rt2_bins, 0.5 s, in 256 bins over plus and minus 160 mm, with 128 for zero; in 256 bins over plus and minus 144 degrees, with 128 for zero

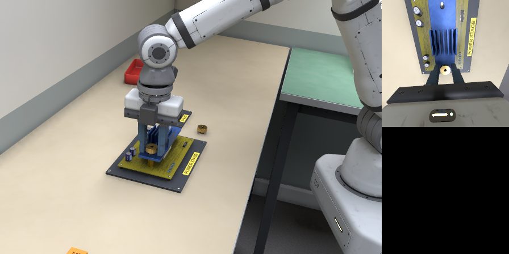R 608 60 63, -1 0 -100, -95 30 1, 29. Base. Camera 620 831 540, -10 -87 -48, -99 6 9

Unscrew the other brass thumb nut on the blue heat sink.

0 128 128 128 128 128 143 255 128 128 128
